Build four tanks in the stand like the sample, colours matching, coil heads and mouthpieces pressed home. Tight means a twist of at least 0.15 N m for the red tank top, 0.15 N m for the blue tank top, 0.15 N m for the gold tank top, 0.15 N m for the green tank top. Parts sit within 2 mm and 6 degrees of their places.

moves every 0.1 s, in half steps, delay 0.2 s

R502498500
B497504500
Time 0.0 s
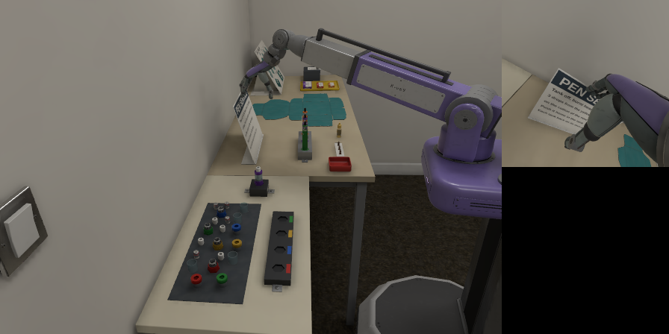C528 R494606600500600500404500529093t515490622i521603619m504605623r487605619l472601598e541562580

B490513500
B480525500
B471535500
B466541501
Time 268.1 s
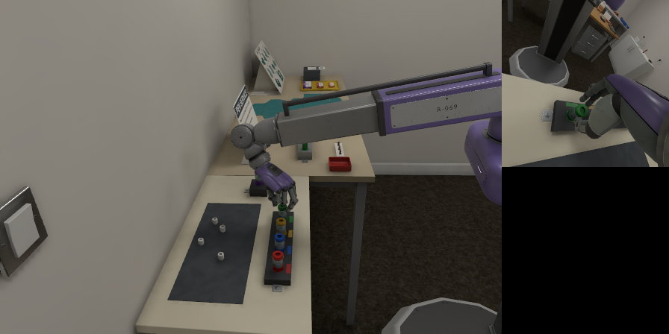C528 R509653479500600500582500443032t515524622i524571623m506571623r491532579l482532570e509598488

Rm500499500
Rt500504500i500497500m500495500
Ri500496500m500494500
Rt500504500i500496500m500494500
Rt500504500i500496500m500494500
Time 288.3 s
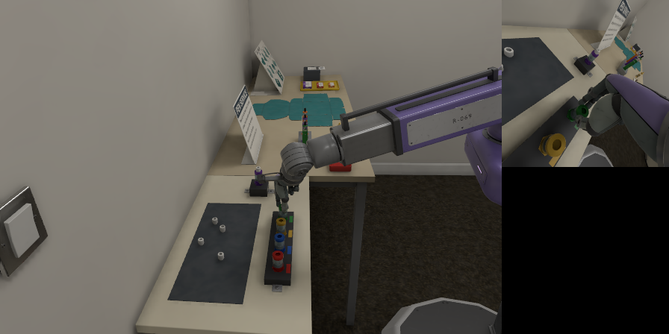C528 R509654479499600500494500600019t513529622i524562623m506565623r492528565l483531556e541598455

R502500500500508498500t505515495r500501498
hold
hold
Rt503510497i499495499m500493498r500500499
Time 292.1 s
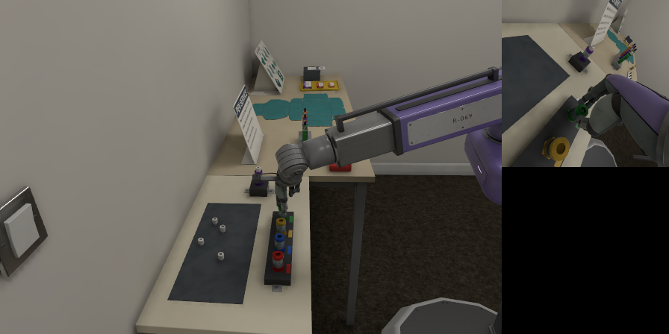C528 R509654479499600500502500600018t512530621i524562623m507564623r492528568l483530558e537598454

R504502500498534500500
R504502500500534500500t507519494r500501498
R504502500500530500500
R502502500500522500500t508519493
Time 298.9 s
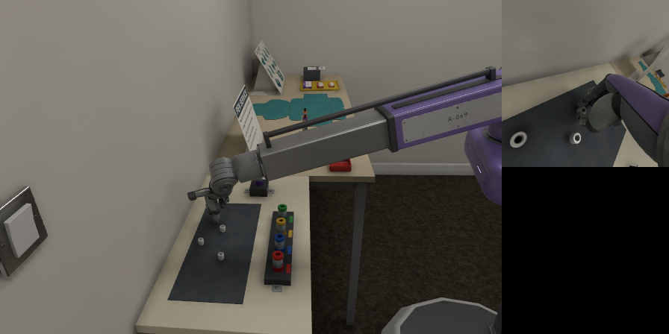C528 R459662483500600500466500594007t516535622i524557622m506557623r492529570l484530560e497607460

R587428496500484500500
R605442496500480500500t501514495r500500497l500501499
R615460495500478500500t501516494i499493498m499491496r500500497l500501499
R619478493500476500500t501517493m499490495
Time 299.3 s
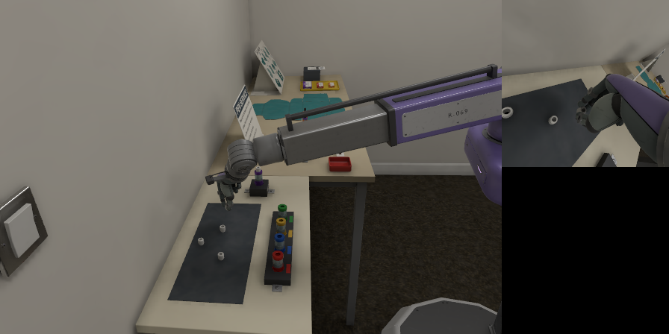C528 R471651482499600500458500591007t516535622i524557622m506557623r492528567l483530558e509598460

R621492494500476498500t501518493i498492498m500489495r500501498
R613496495498478498500m500489495r500501498
R599498495498482498500
R577498497500486500500
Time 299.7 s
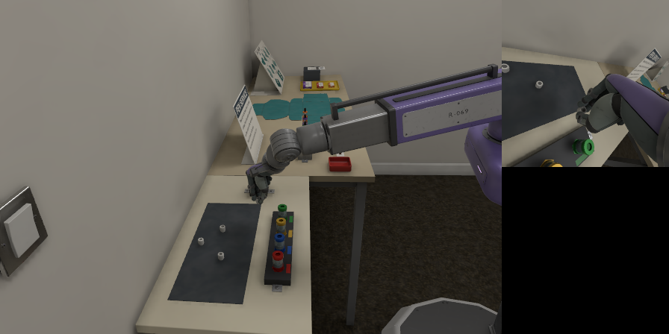C528 R497647480500600500443500582006t516535622i524556622m507557623r492529565l483531557e541592461

R553500498500490500500t501515494i499494498m499490496
R528500501t500512496i499496499m500492497r499500498l501500500
Rm500492496
Rt500512495
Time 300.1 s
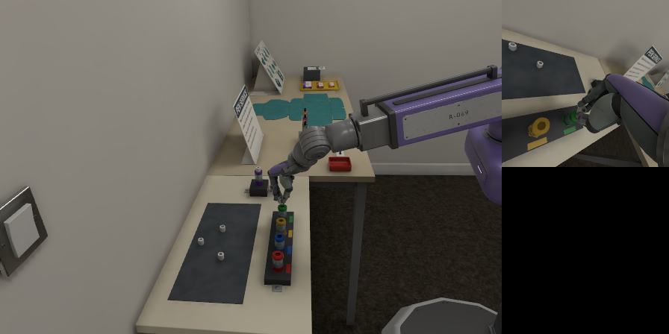C528 R509647479499600500437500577007t516535622i524556622m506557623r492529564l483531557e554592462

R502498500t500513495
hold
hold
hold
R500506502502500498500
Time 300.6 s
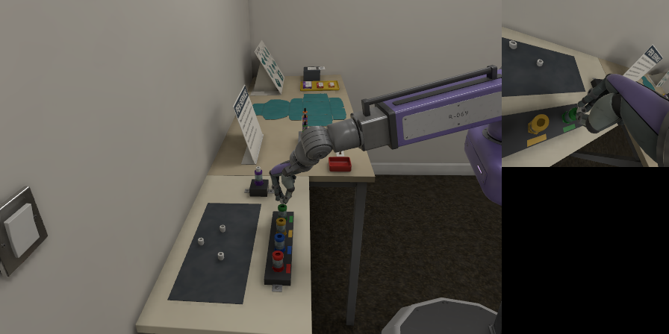C528 R509647479500600500437500578007t515535622i523556622m506557623r492528564l483531556e554592462

R500512500504500498500
R500514500
R502510502
R502508502
R502506502
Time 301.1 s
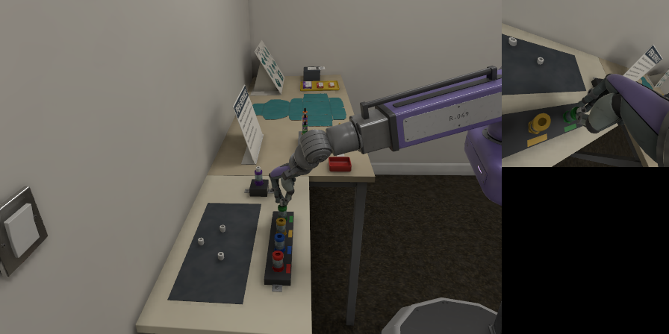C528 R509649479500600502437499578007t515535622i523556622m506557623r492528564l483531556e554594461

hold
hold
R502500502
hold
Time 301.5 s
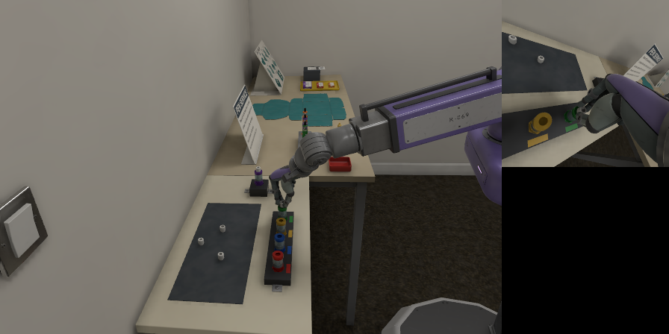C528 R509651479500600502437499578007t516535622i523556622m506557623r492528564l483531556e554595461

hold
R502498502498500500500t500507498i500498499m500496498r500500499
R502498502496500502500t499500500i500501500m500501500r500500499l499500500
Rt500499500r499500500l499500500
Rr499500500l501500500
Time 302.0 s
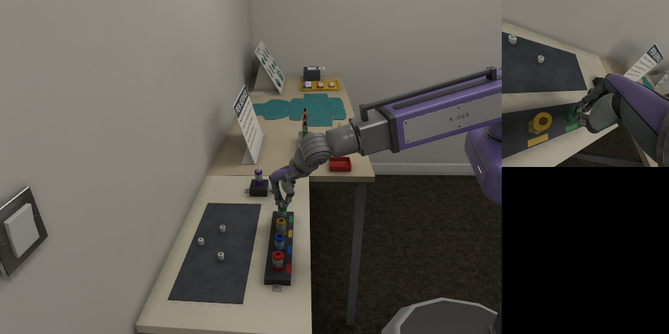C528 R509651479500600500437500578008t515534622i524557622m506558623r492528564l483531556e554595461

Rt500499500i500501500m500501500r500500501l501500500
Rr501500500
Rt500495500i500506501m500506500r500500501l500500501
R502496500t500491499i500510501m500510499r500501505l500500506
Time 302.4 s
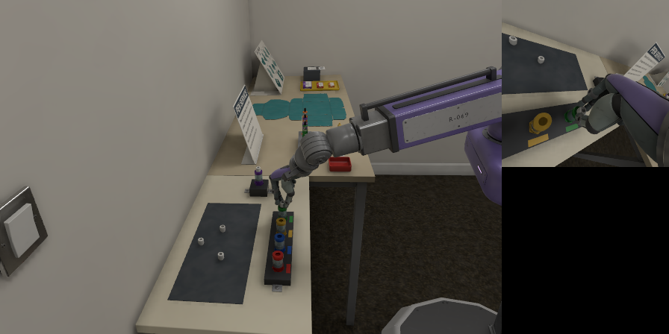C528 R509651479500600500437500578011t515532622i524558622m506559623r492528564l483531556e554595462

R502490502t500493500m500508500l500500510
R502482502t500498500i500505500m500504500r499503507l500500506
R499480506r499502507l500501508
R497480508t500502500r499501507
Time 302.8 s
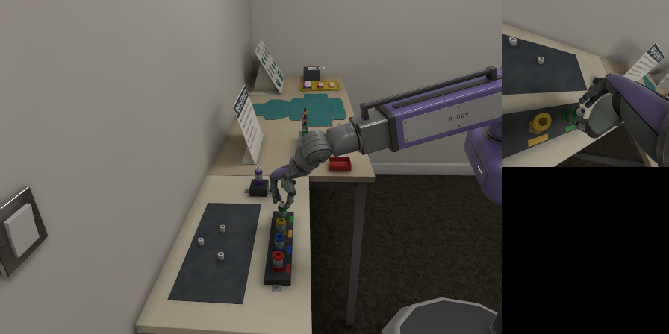C528 R509649479500600500437500578028t515525622i524568623m506568623r492530571l482531563e554594462

R492484515l500501506
R490490521r500500502l500501502
R490496521l500501502
R492500517
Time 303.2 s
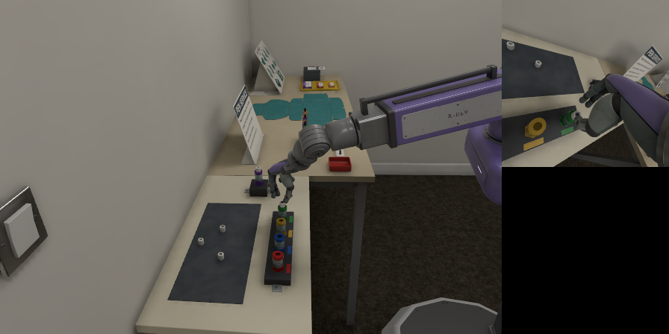C528 R507646482500600500437500578026t515527622i524568623m506568623r491531578l482532569e553591464

R497504510
R499506506
R502508502
R502508502
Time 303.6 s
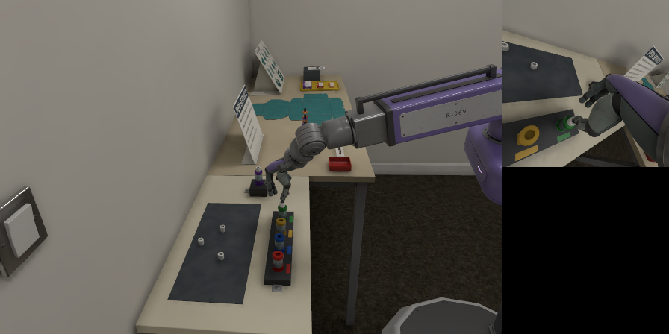C528 R506647484500600500437500578026t515527622i524568623m506568623r491531578l482532570e551592465

R502510500
R502512502
R502516502
R500520502t499498501
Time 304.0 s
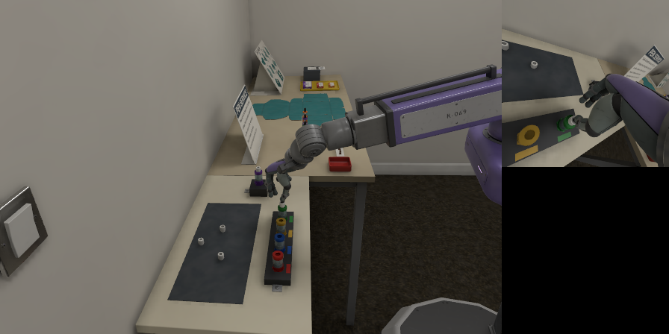C528 R506648484500600499437500578025t516528621i524568623m506568623r491531578l482532570e551593465

R500522502
R500524502t498497502
hold
R498522504t498496503
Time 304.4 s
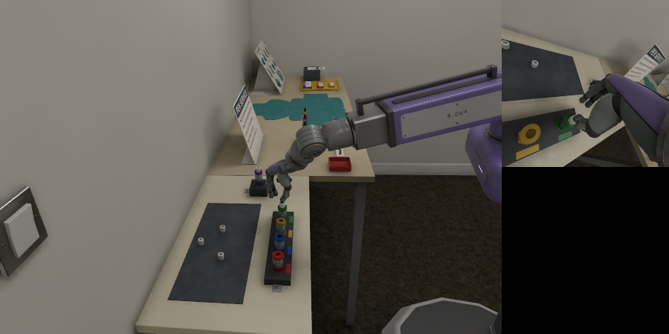C528 R506648484500600499437501578024t516529620i524568623m506568623r491531578l482532570e551593466

R498514504t497495503
R498504504t497495504
R500494504t497495503
R500488502t497495502
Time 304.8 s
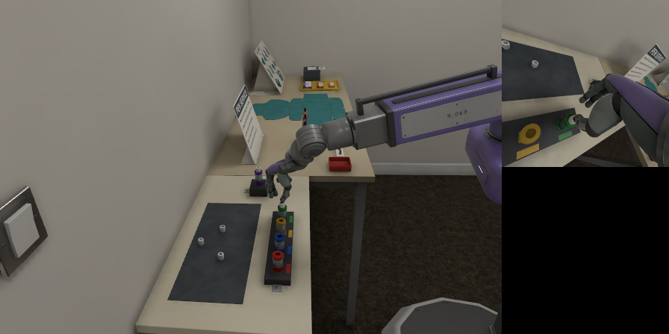C528 R506648484500600498437501578024t516529621i524568623m506568623r491531578l482532570e551593466

R502490500
Rt500500499
Rt502502499
R502498502t502503499
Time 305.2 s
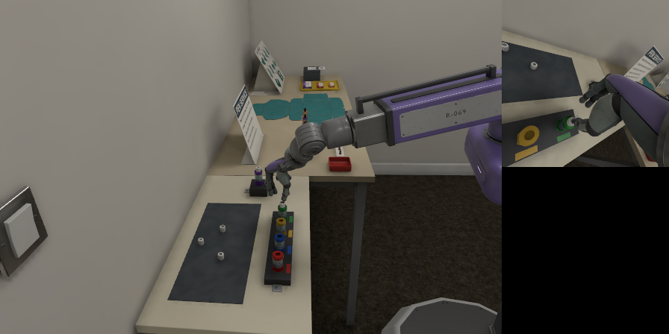C528 R506647484500600500437500578029t513524624i524568623m506568623r491531578l482532570e551592465

hold
R496498502500498500500t501500499i500501500m500502500
R486498498
R469498492500496500500i500501500m500501500
R449498486500494500500
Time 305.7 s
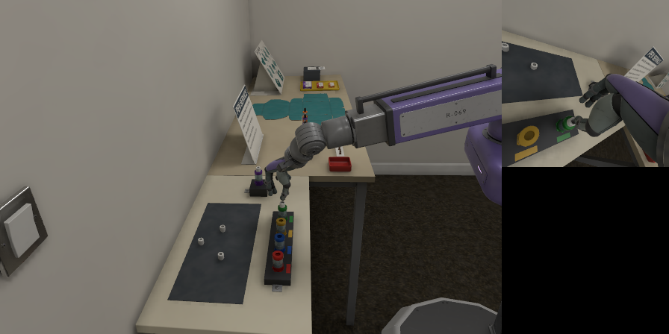C528 R505646484500600500436500577027t515526622i524569623m506569623r491531578l482532570e551591465

R426498480500492500500
R406498475500490502500
R394504472500488502500
R392514472500488502500
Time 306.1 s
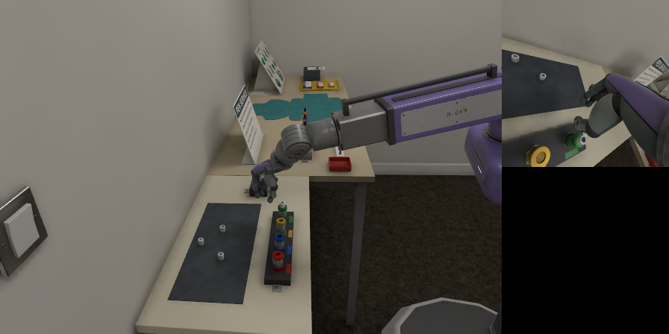C528 R491646480500600500433500574028t515526622i524569623m506570623r491531578l482532570e537592463

R398530472500488500500
R412548476500490502500
R434552480498492502500
R457542487
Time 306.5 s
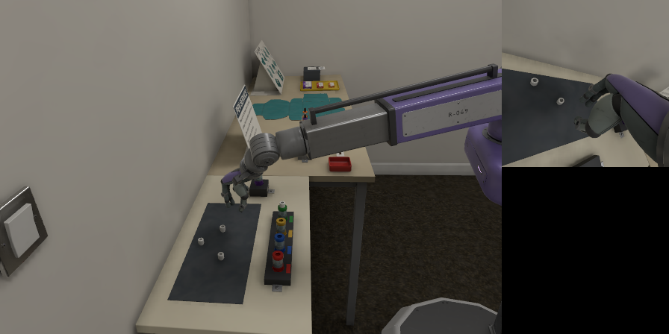C528 R473651475501600500427500569028t515526622i524569623m506570623r491531578l482532570e522595460

R478526496
R492510499500498502500
hold
hold
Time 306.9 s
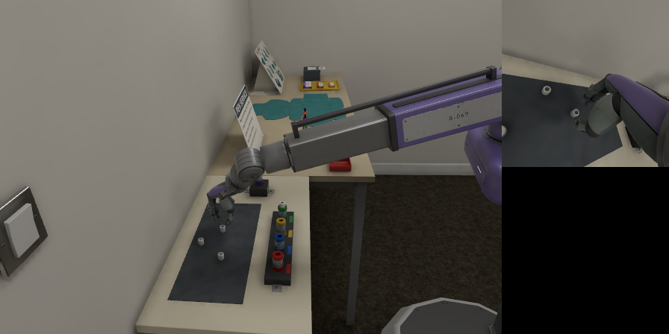C528 R464659473500600500425500567028t515526622i524569623m506570623r491531578l482532570e512603459

hold
hold
R502508502t500503500i500497500m500496500
R502520502t500504500i500496500m500494500
R502528500t500504500i500496500m500494500
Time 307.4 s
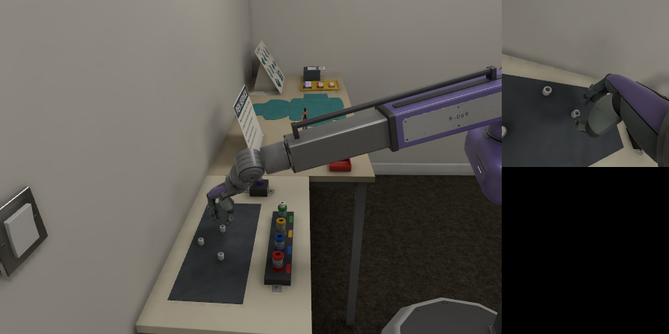C528 R464659473500600500425500566028t515526622i524569623m506569623r491531578l482532570e513603459

R502524500t500504500i500496500m500494500
R502516500i500496500m500494500
R502510502t500503500i500495499m500494499
Rt500504500i500495499m500494499
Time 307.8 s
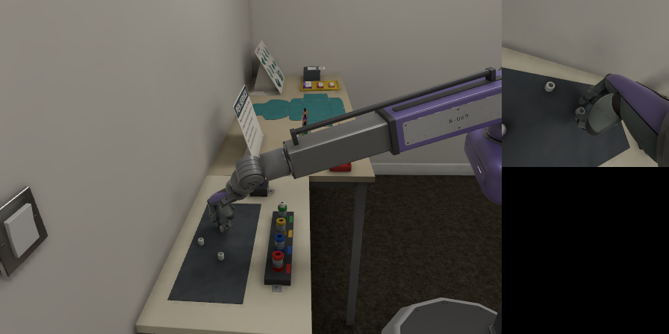C528 R464664473500600500425500566016t515531622i524564623m506561623r491531578l482532570e512608459

R502500502m500495500
Rt499499500i500499500m500501500
Rm500501500
hold
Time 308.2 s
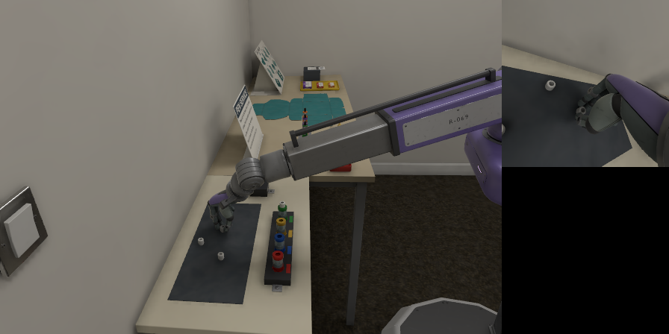C528 R464665473500600500425500566010t516532622i524559622m507557624r491531578l482532570e512608459

Ri500497500
Ri500496499
Ri500495499
Rt500502500i500499500m500499500
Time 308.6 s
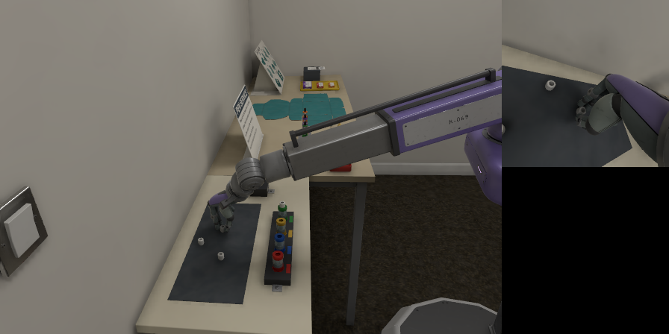C528 R464665473500600500425500566012t515531622i524558622m507558623r491531578l482532570e512608459

Rt501508499i499499500m500496499r500500499l501500500
Rt502511497i499497499m499495498r500499496l501499496
Ri499496499l502499496
Rt501511496i499494498m499495497r500499496l502499496
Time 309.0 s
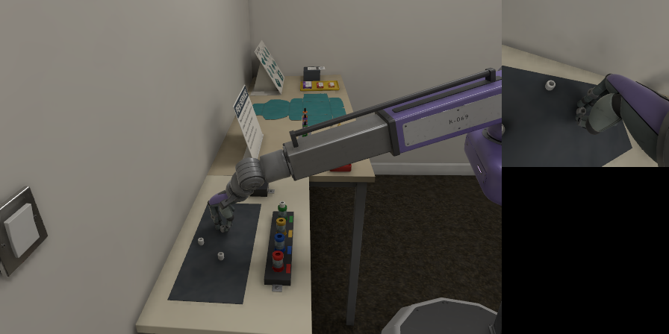C528 R464665473500600500425500566009t515533622i524557622m506557623r491531577l482532569e512608459

Rt501512496i498493498m500494497r500499496l502500496
Rr500499496l501500496
Rr500499496l501499496
Rr500499496l500499496
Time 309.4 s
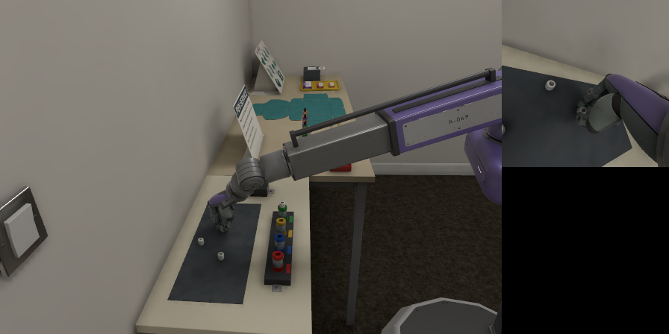C528 R464665473500600500425500566007t515534622i524556622m506557623r491530573l484531564e512608459

Rr500499496
Rt501512495r500499496l500500498
R504488500t501513495m500494497r500500496l500501498
R510476499r500500496
R529454495i499493498m500493497
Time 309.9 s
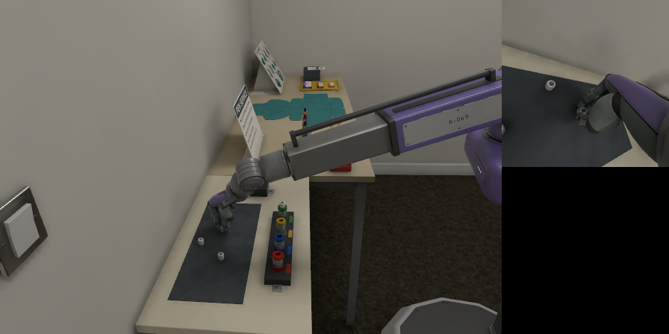C528 R464665473500600500425500566007t515534622i523556621m506557623r492528568l483530559e512608459

R551436490t501514495r500500497
R581428481m499493497
R605434476t501515495m499492497
R622450471t501517493i498492497m499491496r500501497
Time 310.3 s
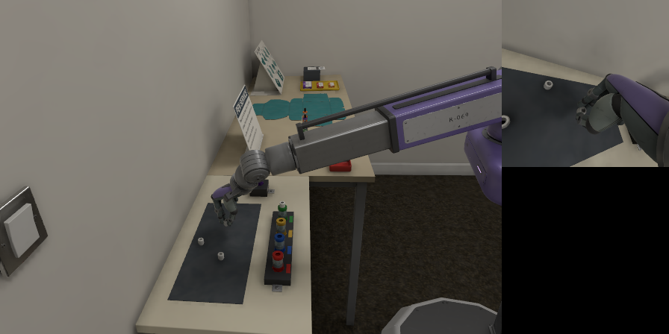C528 R471656471499600500425500566007t515534622i524556621m507557623r492528565l483531557e522599457

R628468470
R614486475
R595494476500500498500
R570500486
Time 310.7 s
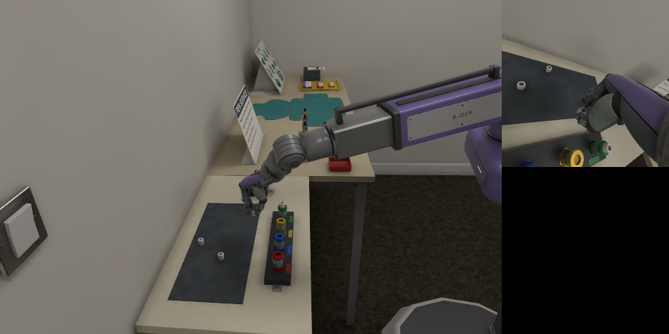C528 R491647466499600500425499566007t515534621i524556621m506557623r492529564l483531556e540593454

R545500491
R523500496t501513495i498493498m499493496r500500499
Rt501511496i498495498m500494497
hold
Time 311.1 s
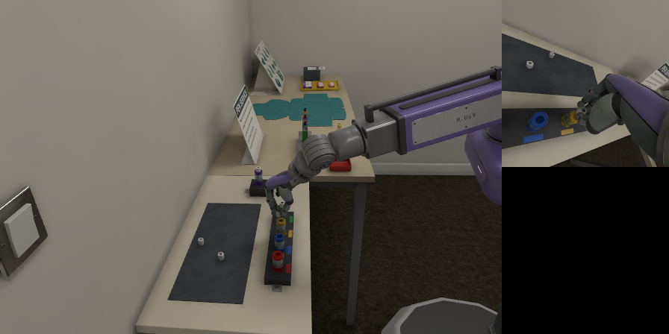C528 R506647462499600500425499566007t515534621i524556621m506557623r492529564l483531556e554592451

hold
hold
R500506502502500500500
R500512500504500500500
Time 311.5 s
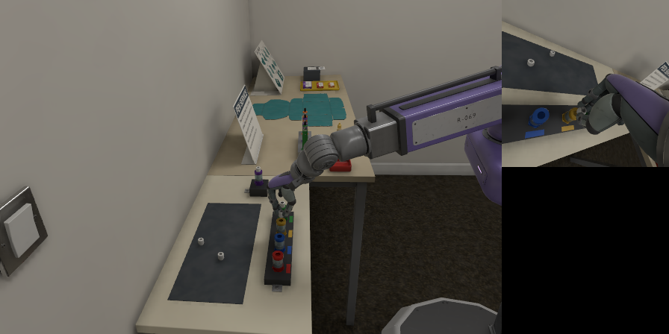C528 R507647462500600500425500566007t515534621i523556621m507557623r492529564l483531556e554592450

R500514500
R502510500
R502508502
R502506502
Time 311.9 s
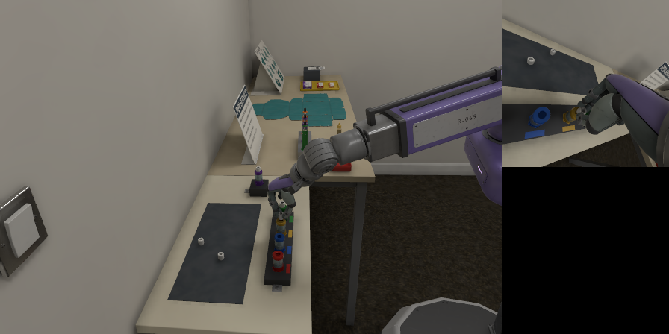C528 R506649462500600502425499566007t515534621i523556621m507557623r492529564l483531556e554594450

R502504502
hold
hold
hold
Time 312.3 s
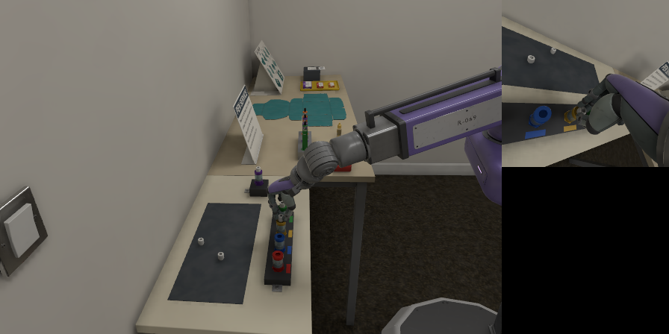C528 R506651462500600502425499566007t515534621i523556621m507557623r492529564l483531556e554595450

R502498500498500500500t500506498i500497499m500497499
R502498502496500500500t500499500i500499500m499500500r500500501l499500500
R502496502i500501500m500501500r500501500l500501500
Rr500500499l501500500
Rt500500499i500502501m501501500r500500499l501500500
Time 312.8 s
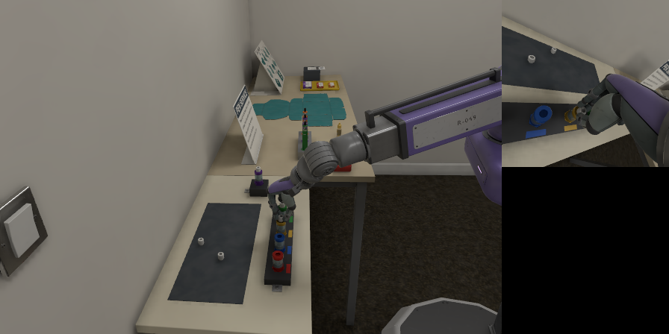C528 R506651462500600500425500566009t514532622i524556622m506557623r492529564l482531556e554595450

Rt500499500m500501500
Rt500495500i500506501m500506500r500500501l500500501
Rt500493500i499511501m500511499r500499505l500499505
R502492502t501495501i500509501m500509500r499501510l500500509
